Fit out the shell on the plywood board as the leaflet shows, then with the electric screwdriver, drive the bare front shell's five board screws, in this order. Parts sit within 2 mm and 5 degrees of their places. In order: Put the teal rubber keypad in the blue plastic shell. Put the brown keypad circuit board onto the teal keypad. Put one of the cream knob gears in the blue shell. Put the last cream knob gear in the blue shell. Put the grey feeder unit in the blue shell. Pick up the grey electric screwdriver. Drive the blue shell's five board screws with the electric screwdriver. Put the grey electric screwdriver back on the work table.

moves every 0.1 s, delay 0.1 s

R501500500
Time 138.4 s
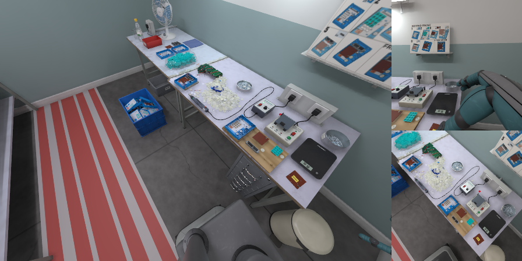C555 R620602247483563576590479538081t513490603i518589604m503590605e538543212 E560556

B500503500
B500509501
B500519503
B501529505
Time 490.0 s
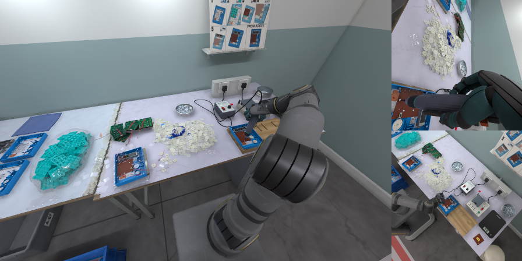C545 R566598367518590541408500539032t513514605i520558606m506558605e535549279 E483545

hold
hold
hold
hold
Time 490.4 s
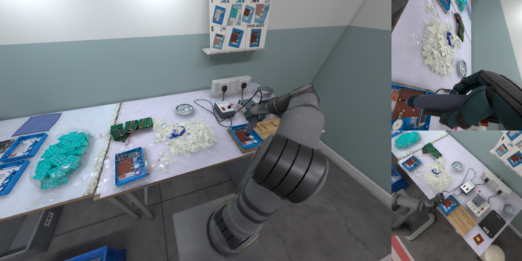C545 R566598367518590541408500539032t513514605i520558606m506558605e535549279 E483545

hold
R499500500
hold
hold
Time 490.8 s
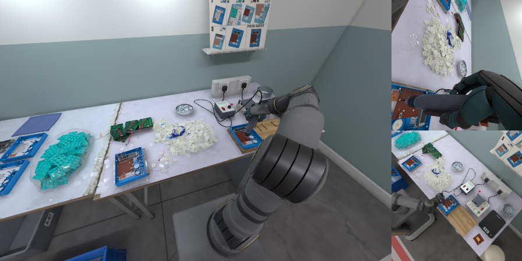C545 R566598367518590541408500539032t513514605i520558606m506558605e535549279 E483545

hold
hold
hold
hold
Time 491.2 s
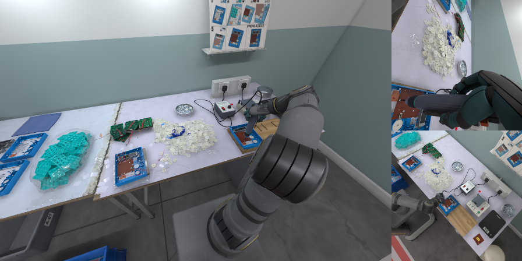C545 R565598367518590541408500539032t513514605i520558606m506558605e535549279 E483545

hold
R500500500
hold
hold
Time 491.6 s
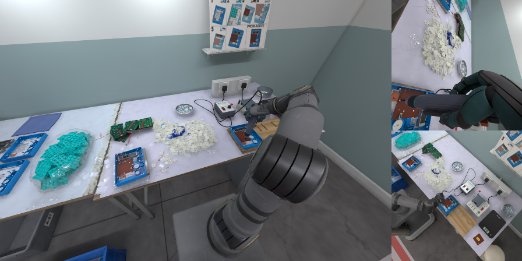C545 R565598367518590541408500539032t513514605i520558606m506558605e535549279 E483545

hold
Rt501515497m499494498
hold
hold
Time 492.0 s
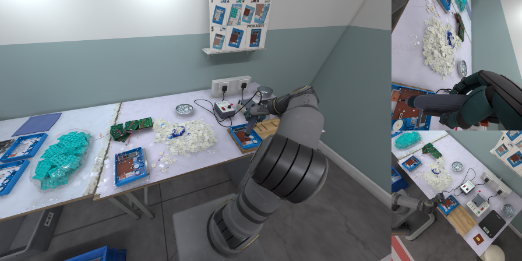C545 R565598367518590541408500539032t513514605i520558606m505558605e535549279 E483545

hold
hold
R500500501
hold
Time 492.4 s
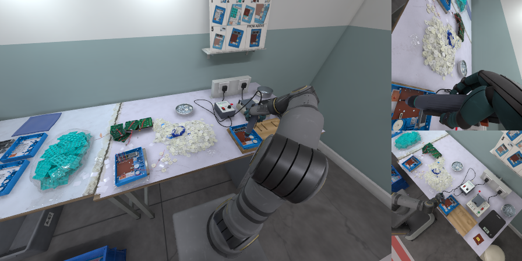C545 R565598367518590541408500539031t513514605i520558606m505558605e535549279 E483545

hold
hold
hold
hold
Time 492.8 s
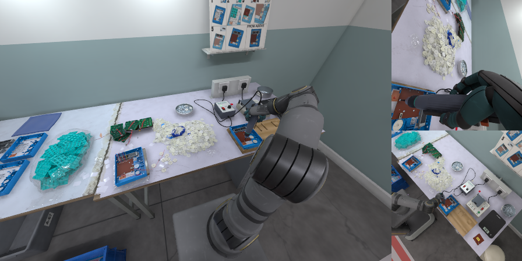C545 R566599367518590541408500539031t513514605i520558606m505558605e535549279 E483545

R500500500
hold
hold
hold
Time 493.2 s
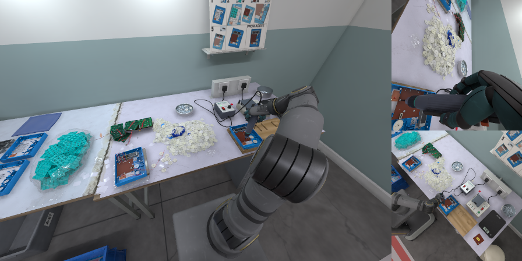C545 R566599367518590541408500539031t513514605i520558606m505558605e535549279 E483545

hold
hold
hold
hold
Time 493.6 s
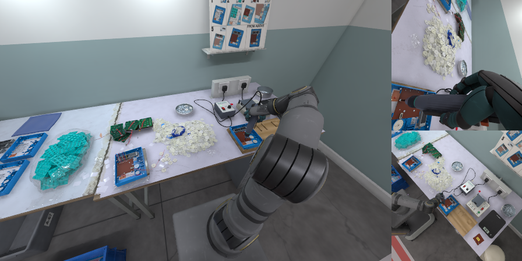C545 R566599367518590541408500539031t513514605i520558606m505558605e535549279 E483545

R500500500
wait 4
R499501501
hold
hold
hold
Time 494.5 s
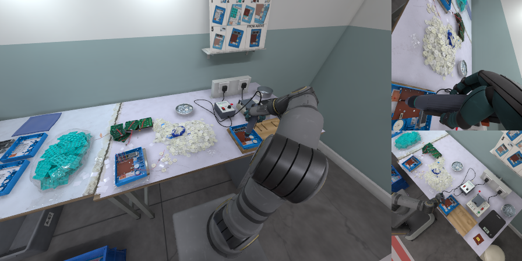C545 R565599367518590541408500539031t513514605i520558606m505558605e535549279 E483545

hold
hold
hold
Rt500513498i499493498m501495498
Rt500511499i499495499m501496499
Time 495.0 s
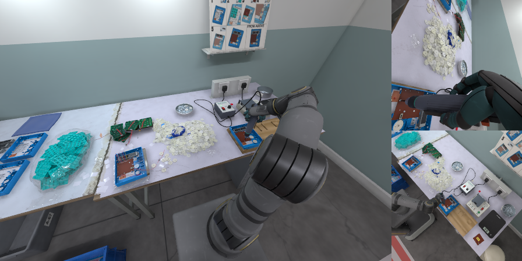C545 R565599367518590541408500539031t513514605i520558606m505558605e535549279 E483545

Rt500510499
Rt501509499i499496499m500496499
Rt501509499
Rt501508499m500497499
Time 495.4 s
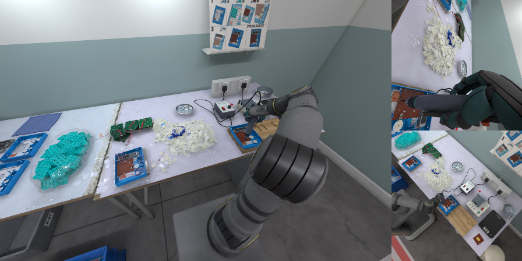C545 R565599367518590541408500539032t512513605i520558606m506559605e535549279 E483545

hold
hold
R500500501t501508499i500496499
R500496501t502513498i499495499m500495499
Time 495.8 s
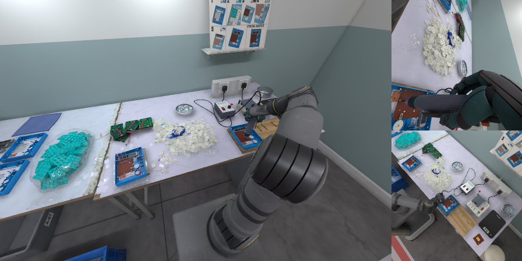C545 R565599367518590541408500539033t512513605i520558605m505559605e535549279 E483545

R500490500t502514498i499494499
R500481500m500494498
R500472500t500513498
R496465503
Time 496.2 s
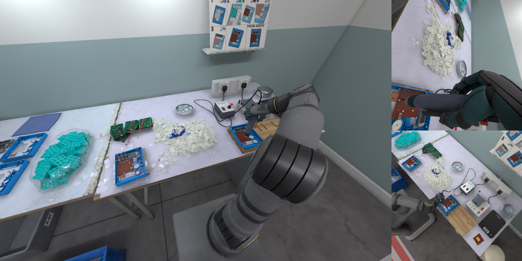C545 R565596367518590541408500539032t514514605i520559606m505559606e534549279 E483545

R490462507
R477467515502500501500
R465476522504500501500
R454487529505500502500
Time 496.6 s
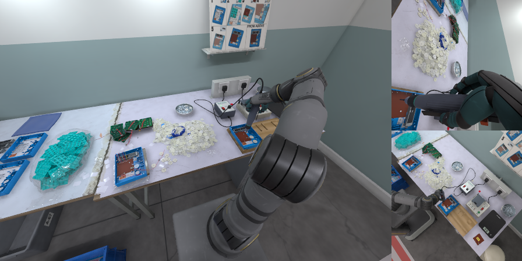C545 R562585369518590541408500539032t513514605i520559606m505559606e534549279 E483545

R448494533505500502500
R446498535505500502500
R444500535506500502500
R444500535506500502500
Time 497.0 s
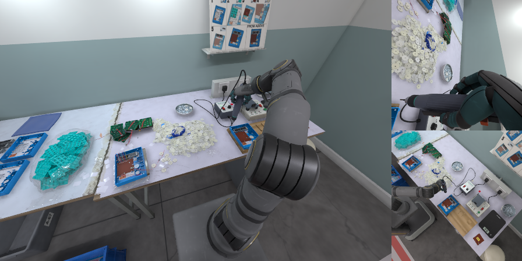C545 R546582380516588546408496539032t513514605i520559606m505559606e532549280 E483545

R444500535506500502500
R445499535506500502500
R445499535506500502500e509505519
R444499535506500502500
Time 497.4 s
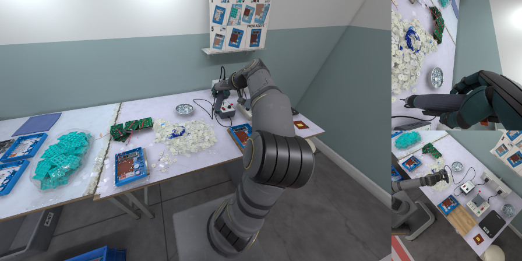C545 R526582393514585551408492539032t513514605i520559606m505559606e533549284 E483545

R445499535506500502500
R444499535506500502500
R445500535506500503500
R451503533506500502500
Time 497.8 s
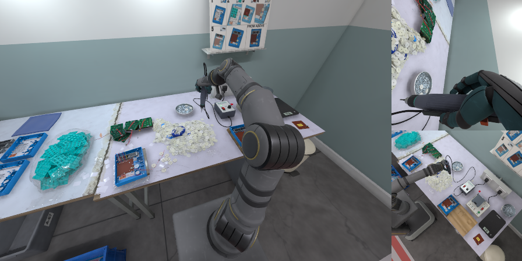C545 R507582405513582556409488538032t513514605i520559606m506559606e535552294 E483545

R458506531505500502500
R468508528
R475510525500500500500
R481513524
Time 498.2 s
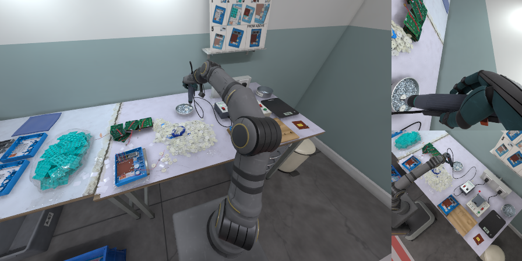C545 R492583416511579560409484538032t513514605i520559606m506559606e533557305 E483545

R482515523498500499500
R484517523498500499500
R484517522
R486517520498500499500
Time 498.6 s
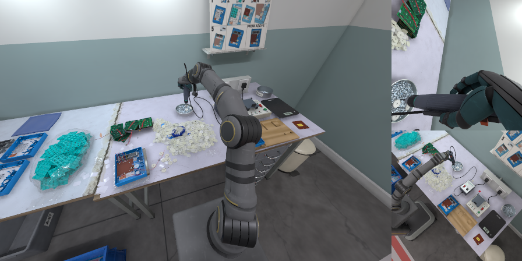C545 R485589424511581558409486538032t513514605i520559606m506559606e528565315 E483545

R488516517
R492514513
R494511509
R497510506t499512498
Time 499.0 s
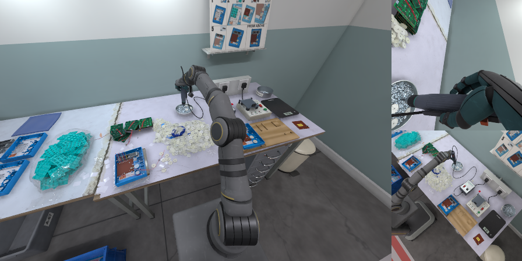C545 R481595430512582556409487538032t513514605i520559606m506559606e523573323 E483545

R498510505
R499511505
R498510505
R499507503
